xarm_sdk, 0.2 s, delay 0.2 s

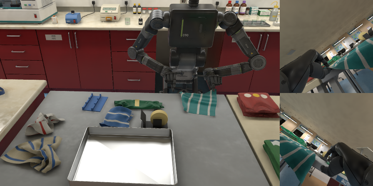R 315 -116 820, 88 8 -47, 47 3 88, 19, tips 15 23 124, 15 71 125, 7 43 75, -10 40 66, -21 40 59. L 332 118 816, 88 -1 -47, -47 0 -88, 0, tips 16 -40 124, 17 -54 125, 7 -45 63, -10 -43 56, -22 -42 51. Base. Camera 1579 -262 1520, -86 -4 -51, -5 100 0
right.set_servo_cartesian([314.8, -116.4, 820.1, 118.0, -0.3, 94.8])
right.set_gripper_position(170)
right.move_thumb(14.9, 22.8, 124.2)
right.move_index(15.2, 70.6, 125.3)
right.move_middle(6.7, 43.3, 74.5)
right.move_ring(-9.9, 40.1, 66.1)
right.move_little(-21.2, 39.5, 59.1)
left.set_servo_cartesian([331.7, 118.3, 815.5, -118.3, -0.1, -90.3])
left.set_gripper_position(0)
left.move_thumb(16.5, -39.9, 123.6)
left.move_index(16.8, -54.0, 124.5)
left.move_middle(6.6, -44.8, 62.8)
left.move_ring(-10.1, -42.9, 56.1)
left.move_little(-21.7, -41.7, 51.1)
base.move(0.0, 0.0, 0.0)

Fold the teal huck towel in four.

right.set_servo_cartesian([291.4, -135.1, 823.1, 119.6, -0.1, 101.2])
right.set_gripper_position(239)
right.move_thumb(14.8, 17.5, 124.2)
right.move_index(15.2, 76.0, 125.3)
right.move_middle(6.6, 43.2, 74.5)
right.move_ring(-9.9, 39.8, 65.4)
right.move_little(-21.0, 39.5, 59.1)
left.set_servo_cartesian([331.7, 118.2, 815.5, -118.2, -0.1, -90.3])
left.move_thumb(16.6, -50.6, 119.7)
left.move_index(18.4, -43.9, 120.5)
left.move_middle(6.6, -44.8, 62.7)
left.move_ring(-10.5, -42.4, 55.5)
left.move_little(-21.3, -41.7, 51.1)
